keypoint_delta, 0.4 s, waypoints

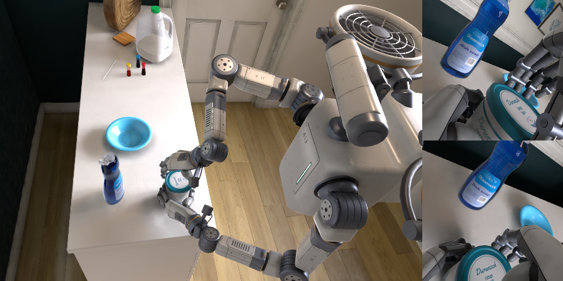R 37 892 554, 9 100 0, -93 9 36, 91, tips 15 -8 124, 21 98 125, 4 98 125, -13 93 122, -27 92 108. L 40 954 558, 0 27 96, 100 0 0, 75, tips 15 -2 124, 21 -92 125, 4 -92 125, -13 -91 121, -27 -89 109. Camera 1013, 13 77 63, 99 -16 0

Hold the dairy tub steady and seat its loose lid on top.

R509502495474509513501495503t500513503i498489502m500495500r500499500l500500501 L500500500485500500515500500t501487501i500506501m500502500r500501500l500499500
